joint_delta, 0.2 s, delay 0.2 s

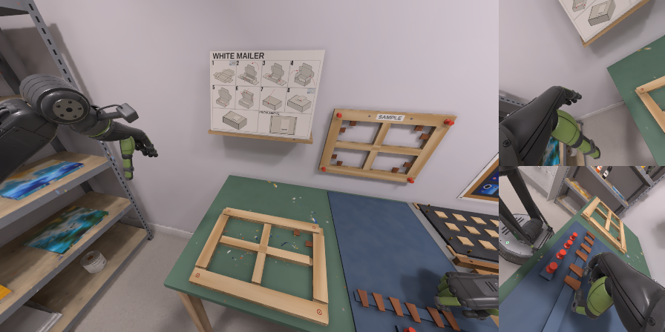R joints 103 96 -125 83 130 -74 -105, 292 -516 38, 0 0 -100, 20 98 0, 15, tips 17 26 107, 17 68 108, 6 44 74, -10 40 66, -22 39 59. L joints 94 64 -61 102 76 -91 35, 502 329 337, 1 0 -100, -100 0 -1, 96, tips 15 12 123, 21 -106 124, 4 -106 125, -13 -107 122, -28 -104 102. Torso joints 400. Base. Camera 111 3 590, 84 4 -54, 5 -100 0

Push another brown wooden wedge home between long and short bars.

R495496495500503510498499t500500499m500500500r500500500l500500500 B500500500
